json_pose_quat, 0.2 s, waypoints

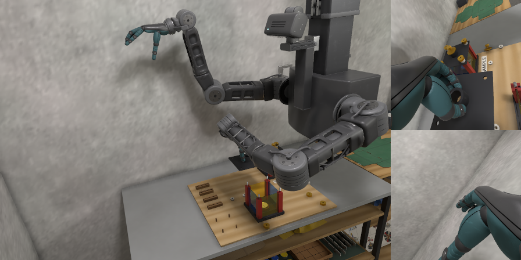R 666 -286 709, 59 -5 -80, 80 -7 59, 96, tips 15 -12 123, 21 106 124, 4 106 125, -13 107 122. L 301 -116 200, 1 -1 -100, 86 51 0, 28, tips 15 -25 124, 24 -68 125, 7 -69 125, -11 -43 56. Base. Camera 808 879 830, -25 -88 -39, -94 31 -10
{"right": {"position": [0.666, -0.286, 0.709], "rotation": [0.232, 0.699, 0.643, 0.209], "gripper": 0.096, "thumb": [0.015, -0.012, 0.123], "index": [0.021, 0.106, 0.124], "middle": [0.004, 0.106, 0.125], "ring": [-0.013, 0.107, 0.122]}, "left": {"position": [0.301, -0.116, 0.200], "rotation": [0.006, 0.497, 0.868, -0.004], "gripper": 0.028, "thumb": [0.015, -0.025, 0.124], "index": [0.024, -0.068, 0.125], "middle": [0.007, -0.069, 0.125], "ring": [-0.011, -0.043, 0.056]}, "base": [0.000, 0.000, 0.000]}

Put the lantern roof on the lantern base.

{"left": {"position": [0.303, -0.060, 0.202], "rotation": [0.002, 0.501, 0.865, -0.004], "gripper": 0.014, "thumb": [0.017, -0.044, 0.119], "index": [0.023, -0.060, 0.123], "middle": [0.006, -0.059, 0.122], "ring": [-0.011, -0.043, 0.055]}}
